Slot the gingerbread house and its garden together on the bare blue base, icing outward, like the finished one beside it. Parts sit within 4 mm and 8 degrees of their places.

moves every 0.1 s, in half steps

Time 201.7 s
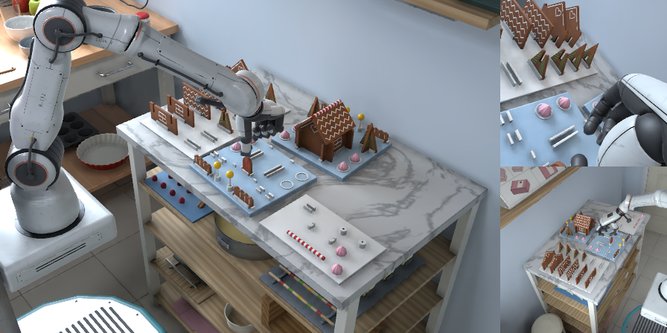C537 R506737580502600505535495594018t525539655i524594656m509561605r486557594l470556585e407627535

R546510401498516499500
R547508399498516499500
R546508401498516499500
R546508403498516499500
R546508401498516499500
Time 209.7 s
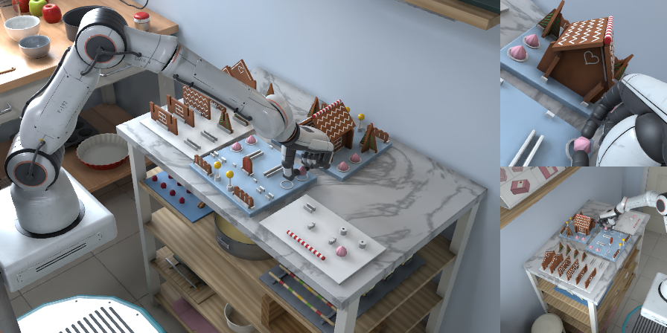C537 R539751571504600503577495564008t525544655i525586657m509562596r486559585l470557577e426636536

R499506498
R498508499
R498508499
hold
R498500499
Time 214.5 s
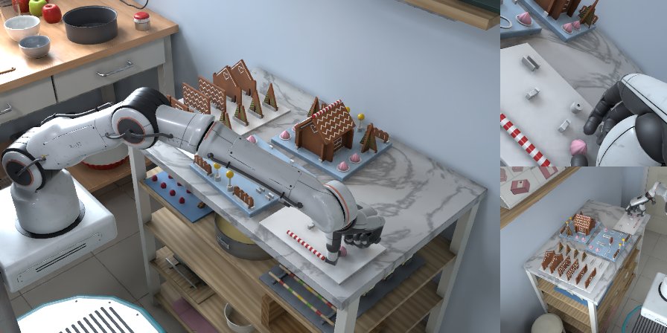C537 R558754502503600504558495582018t525539655i524594657m509561605r486557594l470555585e448664504

R498512499
R498504499
hold
Rt499500500
hold
Rt500502500i501497500
Rt500505500i501495500
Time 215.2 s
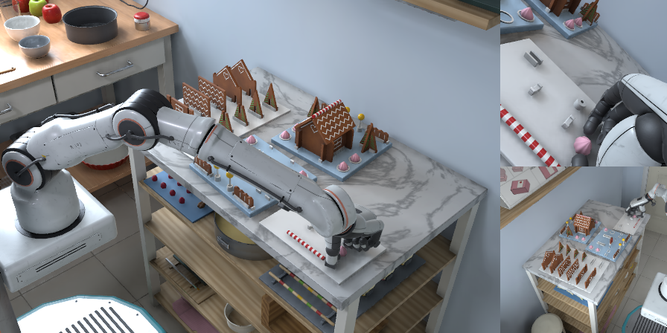C537 R558756502503600504558495582016t524540654i525593657m509562605r486557594l470555585e448665504

R498500501
Ri500495500
Ri500495500
Rt500501500i500495500
Rt500497500i500499500
R498502499t500500499i500499499m500500499r500500499l500501499
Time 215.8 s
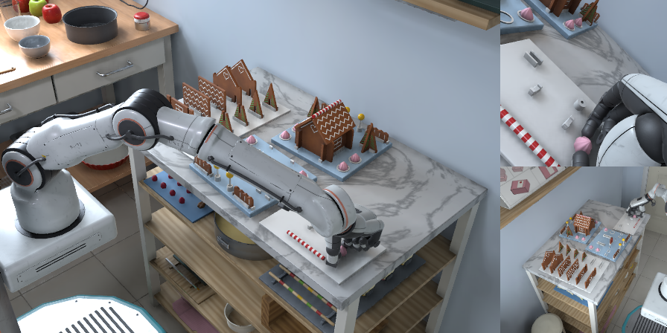C537 R558756502503600504558495582010t524543654i525587657m509562606r486557594l470555585e448665504

Rt500502499i500498498m500499495r500500496l501500496
Ri500497499l501501496
Rt500503500i500496499m500500495r500500496l501501496
Rm500500495r500500496l501501496
Rt500503500r500500496
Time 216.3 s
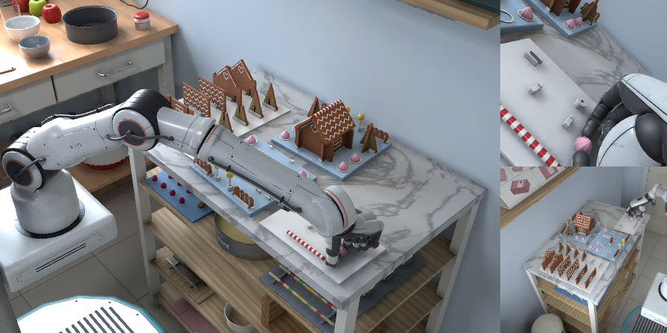C537 R558757502503600504558495582008t524544654i525586656m509561599r486557588l470556579e448665504

R498496501m500500496r500501496l500501497
R498490501m500500496r499501496l500501497
R497482503t501504499i501496499m500501496l500501497
R490474520500498500500r499501497l500501498
R480470540500496500500m500502498r500502498
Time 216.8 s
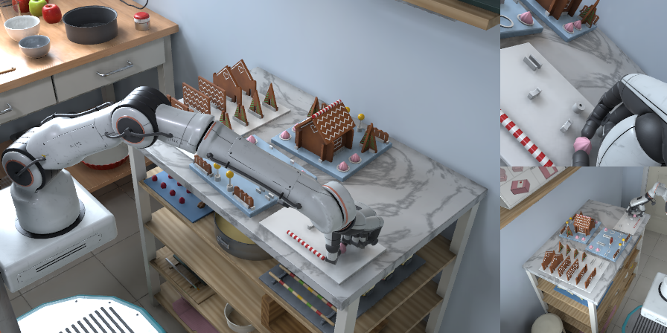C537 R557754503503600504557495582008t525544654i525585656m509562593r486558583l469558575e447663505

R470474564498492499500
R462480580500490500500
R456484591500488500500
R456482593500488500500
R456484593499488502500
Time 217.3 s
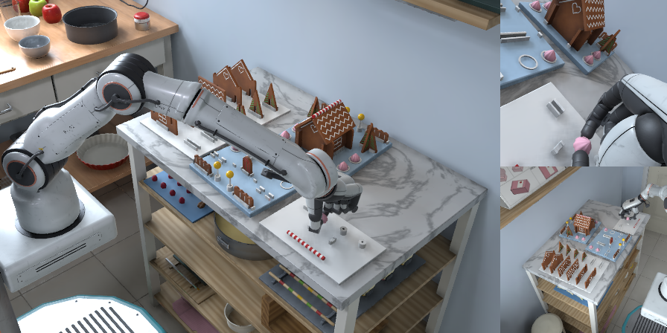C537 R548749522503600503550496586009t525544654i526585656m509563592r486559582l469558574e439649515

R456484591501490502500
R456484591502490501500
R459486590502488501500
R459490588501488502500
R460494584501490502500
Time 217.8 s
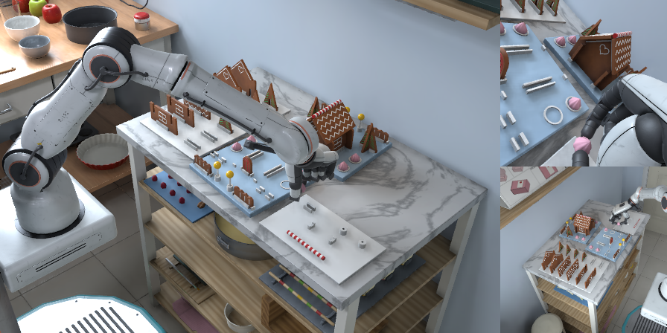C537 R535745550502600503540496592009t525544654i526585656m509563592r486559582l469558574e431640525

R463504575502490501500
R469516562502492501500
R481522536502496501500
R492524514
R497514503
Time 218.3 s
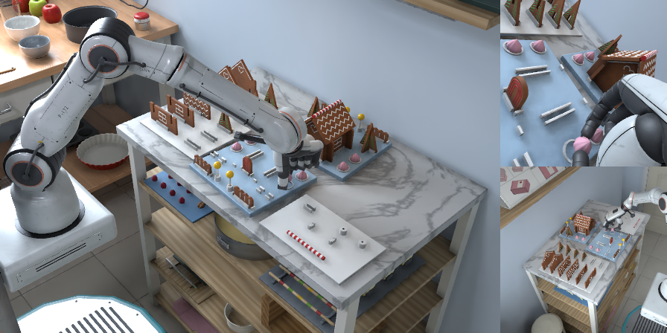C537 R529750563502600503535496594009t525544654i526585656m509563592r486559582l469558574e430639530

R498504499
hold
hold
hold
R498502499
R498506499
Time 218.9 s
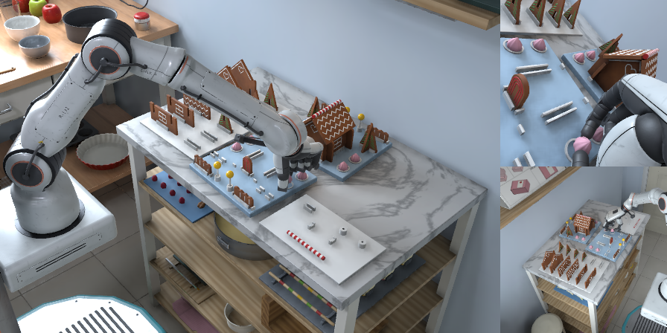C537 R529751563502600504535496594009t525544654i526585656m509563592r486559582l469558574e430639530

R498508499
R498506499
R498506499
R498506499
hold
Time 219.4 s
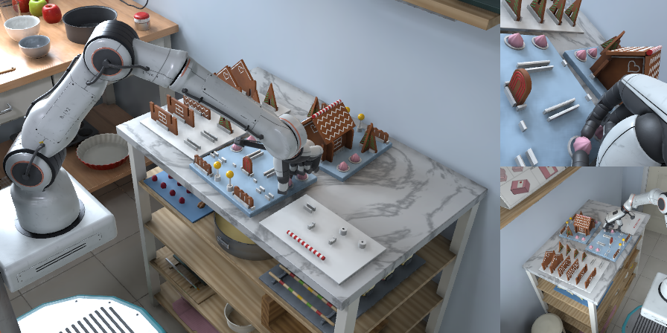C537 R529753563502600504535496594009t525544654i526585656m509563592r486559582l469558574e431640530

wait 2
Rt500502499i500498499
Rt499500500i500499500
Rt500499500i500501500
Rt500498500i500502500
Rt501498500i500503500
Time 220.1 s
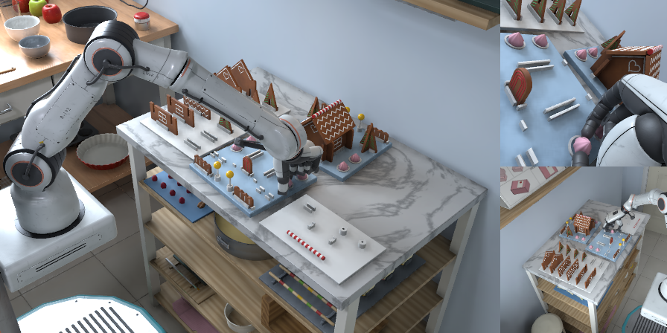C537 R529753563502600504535496594011t524543655i525587657m509563592r486559582l469558574e431640530

Rt500497500i500503500
Rt500497500i499505500m500499505r500499503l500498503
Rt499499500m500499508r500500505l501497504
Ri499503500m500499510r500499505l501497505
Rm500500508l501498504
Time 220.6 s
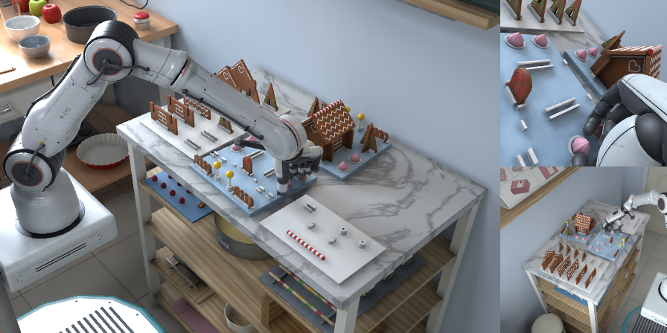C537 R529753563502600504535496594016t524540654i524592657m509562599r486559586l470556578e431640530

R498492499m500500506r500500503l500500502
R498480499r500500503l500500503
R498466499
R498454501r499500503l501500503
R498452501r499500503
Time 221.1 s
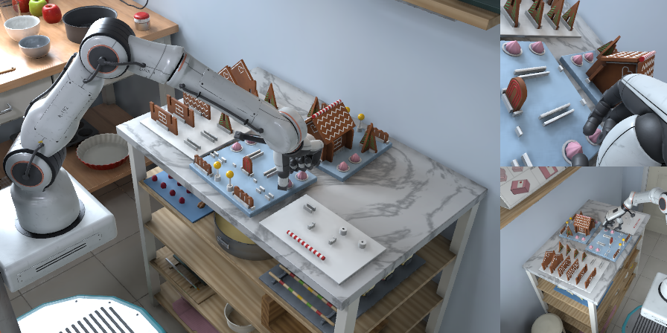C537 R529749563502600504535496594016t524540654i524593657m509562605r486558590l469555582e429638530

R498464501l501501502
R500478500r500499502
R498490499
hold
hold
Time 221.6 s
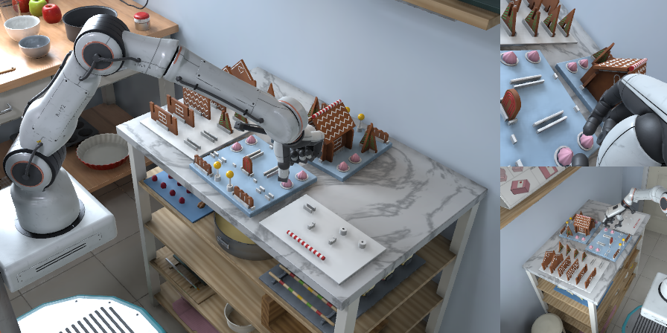C537 R529742563502600504535496594016t524540654i524593657m509562605r486557594l470556585e427637530

hold
Rt500499502i500502503m500500502
Rt501491511i498513513m499501516
Rt500475521i502532521m498513545
Rt501456519i507546516m496551565
Rt500457510i506539506m500581553
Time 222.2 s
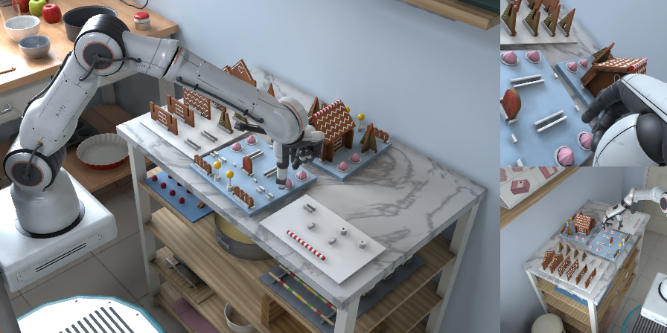C537 R529742563502600504535496594086t525506677i528635679m506590665r486557594l470556585e427637530

Rt497469500i508521499m502572526
Ri505507499
Rm502514500
Ri501504499
Rm500502500
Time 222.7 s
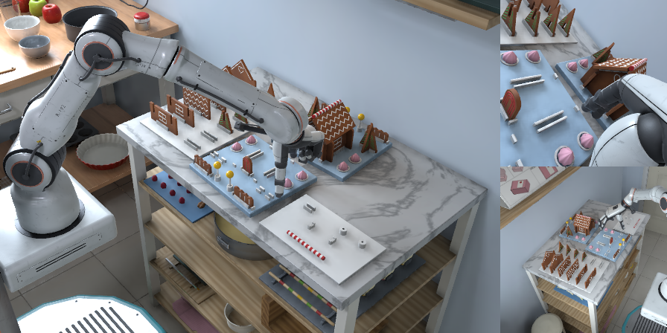C537 R529742563502600504535496594136t522484675i534648677m509649678r486557594l470556585e427637530

hold
R494498505t500510502i500494501m500494500
R486496511500502500500t500516502i500488501m500489500
R476496518500504500500t500515501i500487501m500489500
R465494527500504500500t500510500i500489500m500489500
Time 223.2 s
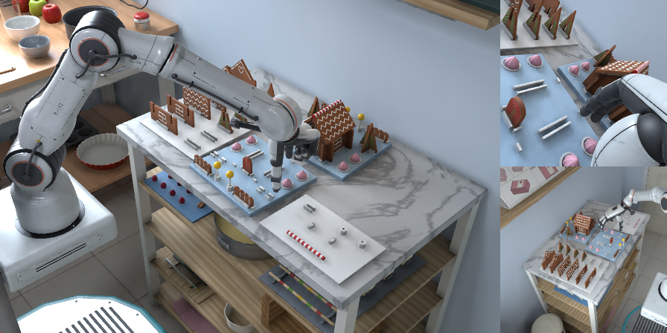C537 R526742566502600504537496593115t522500677i533635678m509638678r486557594l470556585e425635531

R454492534498506499500t500509500i500490500m500488500
R446490542498508499500t500511500i500490500m500488500
R440488547500508500500t500511500i500490500m500488500
R438488548500508500500t500509500i500490500m500488500
R440490549499508502500t500508500i500490500m500488500
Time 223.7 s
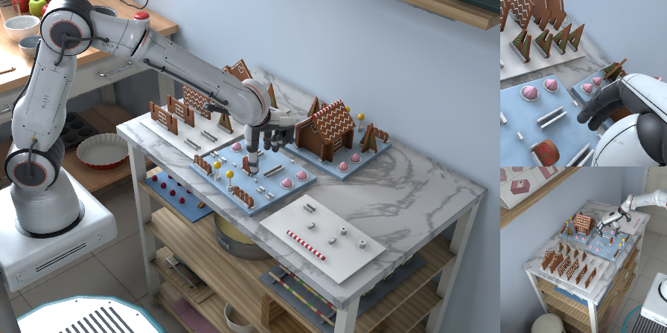C537 R512740577502600503543496590086t522513677i533621678m509621678r486557594l470556585e410628534

R440490549499508502500t500508500i500489500m500488500
R440490549500508500500t500508500i500489500m500488500
R440490549500508500500t500509500i500488500m500488500
R440490549499508502500t500509500i500487500m500487500
R440490549501508502500t500510500i500487500m500487500
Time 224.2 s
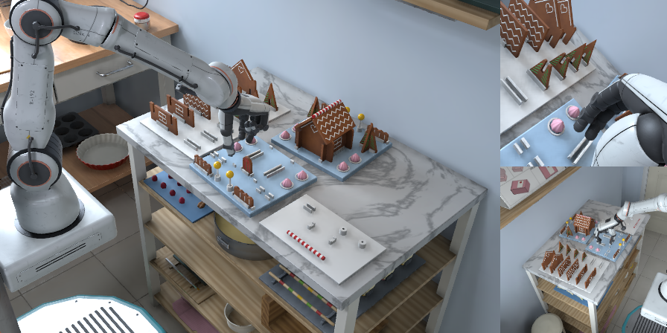C537 R494737592501600502552498586051t522528677i533600679m509600678r486557594l470556585e395623536

R440490547502508501500t500511500i500486500m500487500
R440492547500508500500t500511500i500492500m500493500
R440492547500508500500t500512499i500493499m500494499
R440490549499508502500t500502499m500498499
R442490547499508502500t500504499i500494499m500495499r500500498l500500498
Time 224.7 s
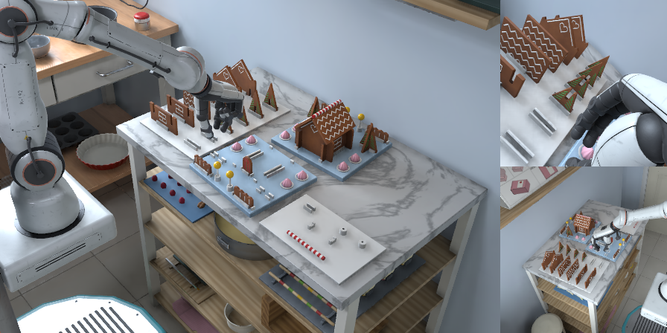C537 R477735605501600501559498581026t522541676i533587678m509588677r486557593l470556585e381621534

R448492543500508500500t499503500i500499500m500498500r500499500l500499500
R451492538502506501500t500504500r500500501
R454492536501506502500t500504500l500500501
R459494534499506502500t500501500i500499500m500499500r500501500
R462494530500506500500t500505499i500497499m500498499r500500496l501501497
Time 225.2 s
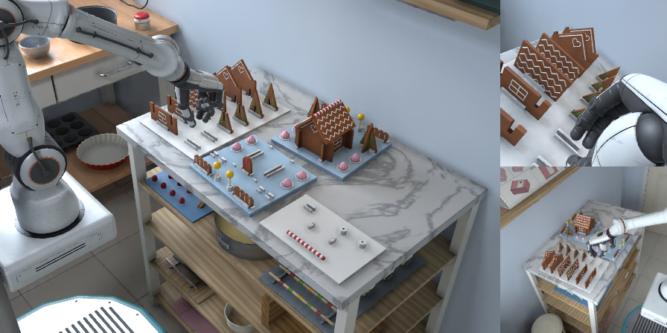C537 R464733615501600501564498577019t522545676i533586678m509586678r486558594l469555585e374621530

R462494528502506501500t499500500i501500500m500501500r500499500l501500500
R464492529502504501500t500501500i500501500r500500501
R465494527499504502500t500499501r500500502
R465496527499506502500
R467494528
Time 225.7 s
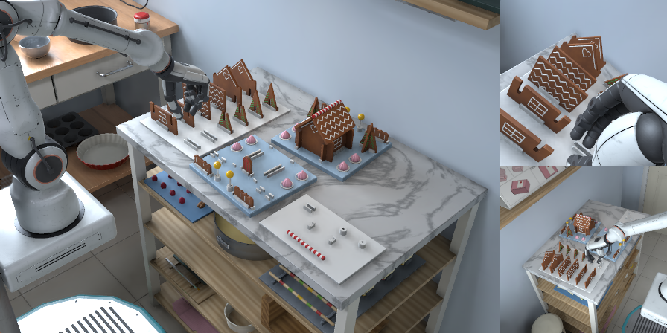C537 R454732623501600501567499574019t521546677i533586678m509587677r486557594l470555585e372622527

R465494527502504501500
R464494529500506500500
R462494530499506502500
R461494532499506502500
R459496532500506500500
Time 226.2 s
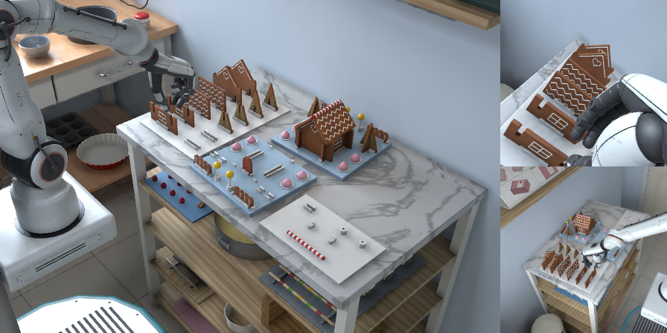C537 R444731631501600500571499570019t521546677i533586678m509587677r486557594l470555585e373622526

R461498532502506501500
R467502526501506502500
R476508518
R486512511
R495510503
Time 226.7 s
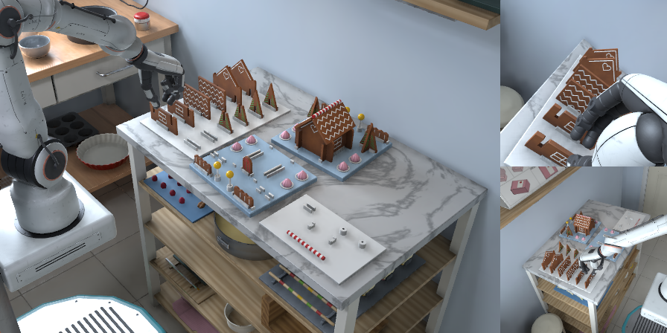C537 R437733637500600500573500568019t521546677i533586678m509587677r486557594l470555585e375621528

R498504499
hold
hold
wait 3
R503498497
hold
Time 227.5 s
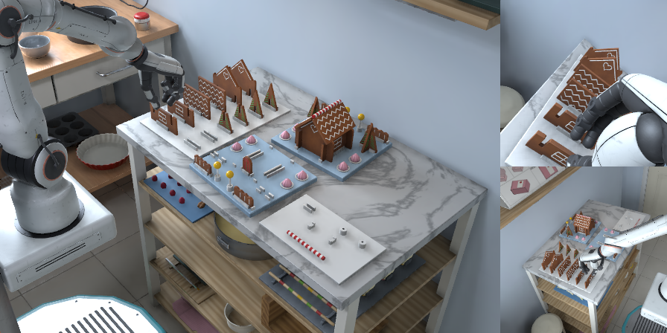C537 R437733636500600501573500568019t521546677i533586678m509587677r486557594l470555585e375621528

R501500498
hold
hold
R501510498
R501520498501502498500
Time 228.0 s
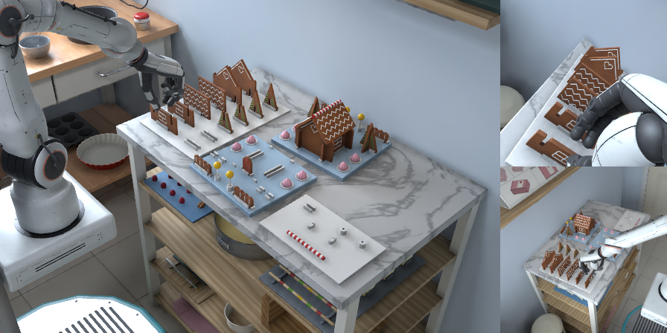C537 R437735636500600500574500568019t521546677i533586678m509587677r486557594l470555585e375621528

R499528498
R499530498500500500500
R501528498
R500522500
hold
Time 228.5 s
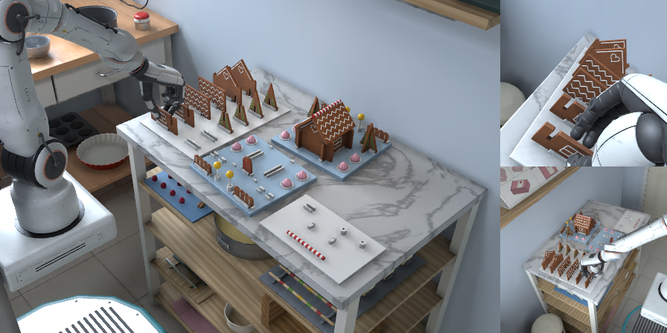C537 R437742636500600500574500568019t521546677i533586678m509587677r486557594l470555585e377621532

R499502498
hold
hold
Rt500504500i500498501m500498501
Rt500506500i500496501m500496501
Rt500506500i500495500m500495500
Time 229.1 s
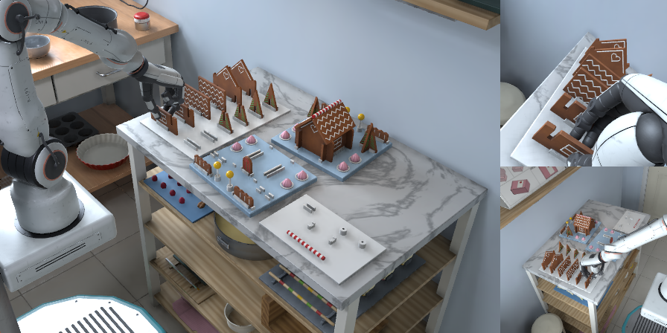C537 R437742636501600500574499568015t521549677i534585679m509585678r486557594l470555585e377621532

Rt500506500i500493500m500494500
Rt500505500i500493500m500494500
Rt500505500i500494500m500495500
Rt500502499i500497499m500499499
R501500498t500507497i499496498m500498498r500500499l500500499
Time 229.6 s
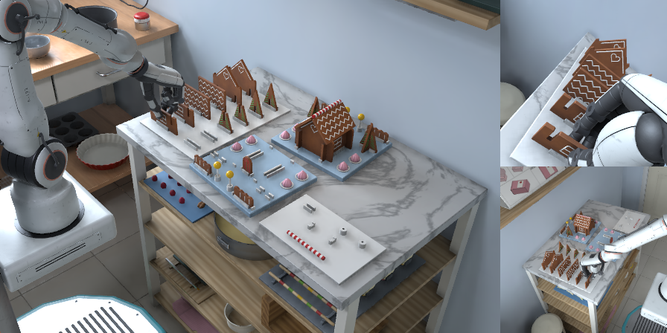C537 R437742636501600501574499567004t521553678i534578679m509579679r486557594l470555585e377621532

Rt501512495i499495497m500496497r500500496l501500496
Rt501514495i498493497m500494497
R501496498r500500496l501501496
R501488498r500500496l501501496
R501476498r500501496
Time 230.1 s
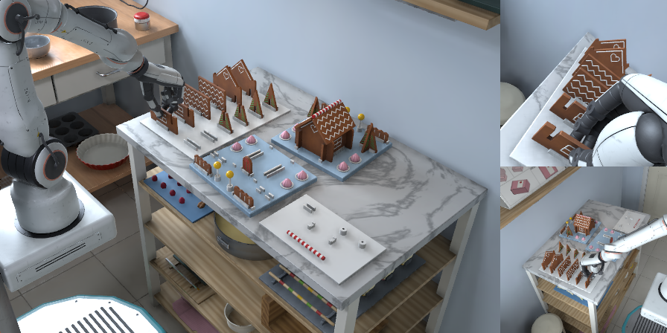C537 R437741636501600500574499568002t521555676i534578678m509579678r486557588l470556580e377621532

R502460499r500501496l500501497
R506448495500504500500r500501496l500501497
R520438487500514500500
R537438475500524500500r500501496l500501497
R549450469500532500500
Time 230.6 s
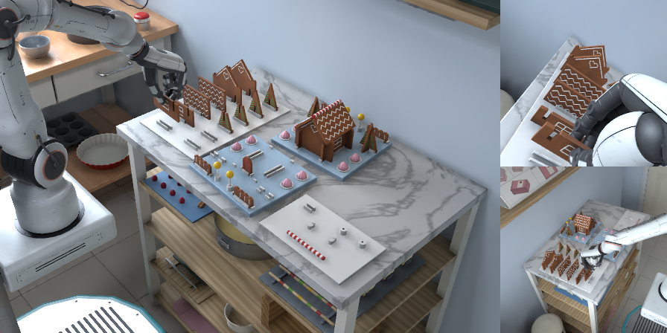C537 R441727634501600501580499560002t521555676i534578678m509579678r486558583l470558575e373622525

R552470465500536500500
R552484465498536499500r499502498l500501498
R554490466498536499500
R554494466498536499500
R554498466498538499500
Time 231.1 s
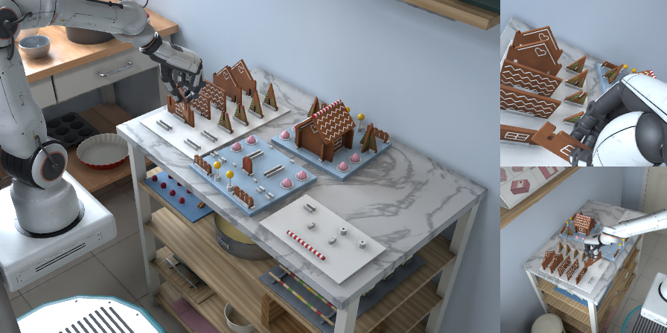C537 R455722625500600501595500530002t521555676i534578678m509579678r486560580l469559572e374621527

R552502465498538499500
R552504465499536498500
R553506463499536498500
R555506464498536499500
R554506466498536499500
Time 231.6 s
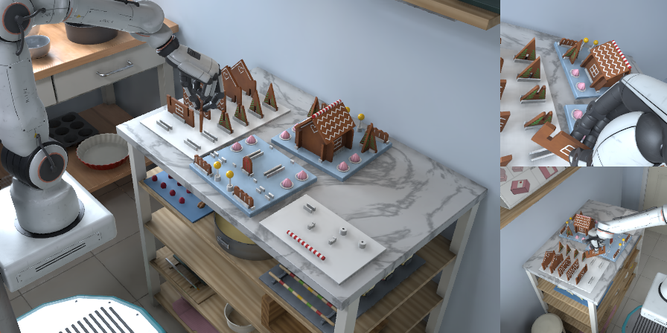C537 R470723616499600501600501496002t521555676i534578678m509579678r486560580l469559572e379621534

R554506466497538497500
R555506464497538497500
R555508464498536499500
R552506465498536499500
R552506465499536498500
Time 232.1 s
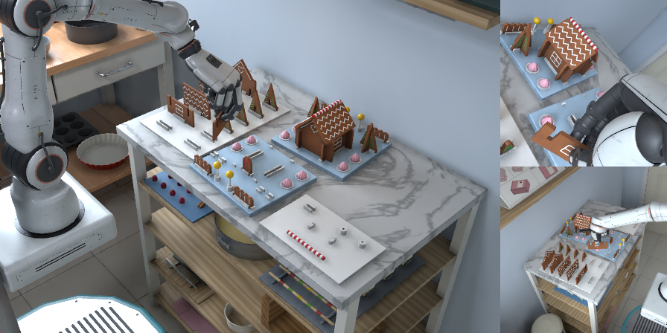C537 R484725607499600500593501462002t521555676i534578678m509579678r486560580l469559572e388623543

R552508465499536498500
R552510465498536499500
R552510465498536499500
R552514465499536498500
R547522468499532498500
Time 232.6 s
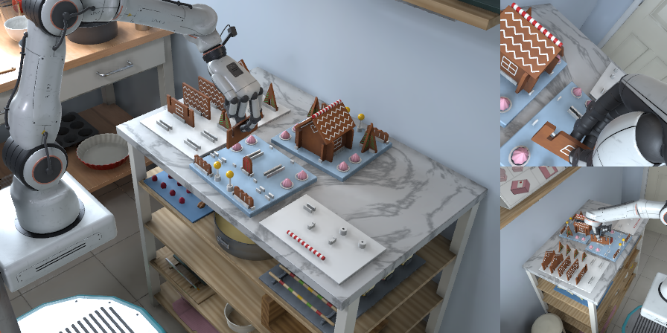C537 R499728598500600500574500433002t521555676i534578678m509579678r486560580l469559572e400627552

R540528472500526500500t502512497r500501499
R524528482500518500500
R509526492
R499516498
R499504498
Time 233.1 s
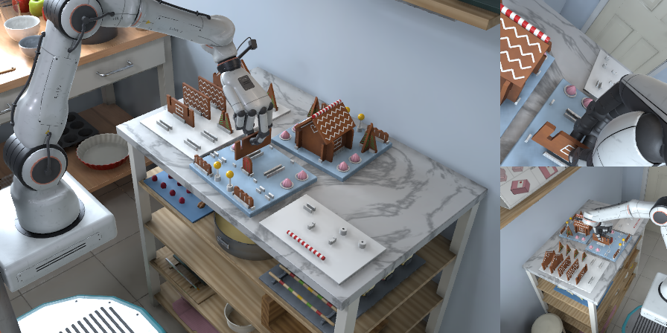C537 R505735594499600500564501423002t522555677i534578678m509579678r486561579l469559572e407630556

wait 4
R496498499
hold
hold
hold
R499500498500502500500
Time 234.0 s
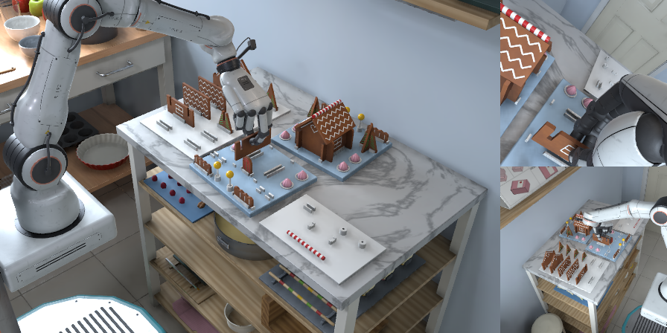C537 R505735594500600500564500423002t522555677i534578678m509579678r486561579l469559572e407630556

R498504499500504500500
R498506499501504498500
R498508499
R499508498500502500500
R499508498
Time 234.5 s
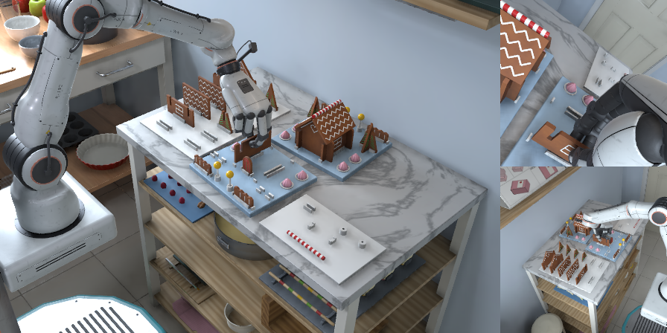C537 R505738594500600500562500421002t522555677i534578678m509579678r486561579l469559572e408631557

R499508498
R498510499
R498510499
R499508498
R499504498
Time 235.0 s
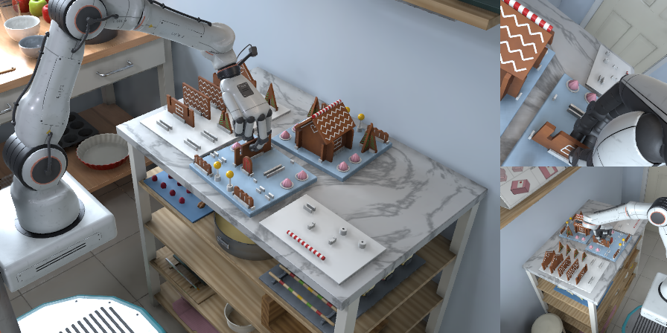C537 R505740594500600500562500421002t522555677i534578678m509579678r486561579l469559572e409631558

hold
R498502499
hold
hold
R499498498t503513496i499493498
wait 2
